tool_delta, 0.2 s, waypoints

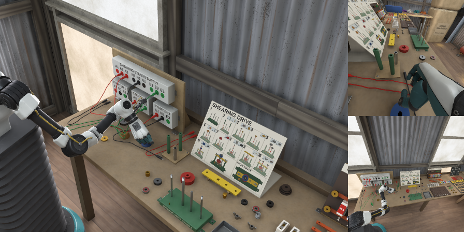R -116 1197 1426, 43 88 22, 37 5 -93, 16, tips 17 25 107, 17 69 108, 6 44 74, -10 41 64, -21 39 59. Base. Camera 1271, 0 59 81, 100 0 0

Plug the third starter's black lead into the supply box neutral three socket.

R488531511487501515500t500500500i500500500m500500500r500500501l501500501 B500500500
